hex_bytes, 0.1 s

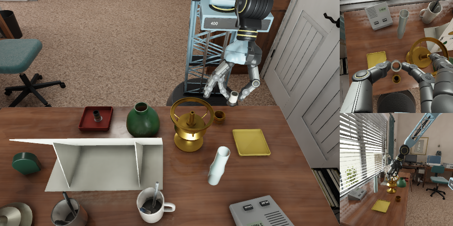R 229 496 533, -8 89 -44, -99 0 17, 21, tips 0 -24 175, 30 94 176, 0 20 177, -30 96 176. Camera 754, 1 75 66, 100 -1 0

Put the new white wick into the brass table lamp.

85791E8347DC7FF848F64800800800800800800800800800800800800
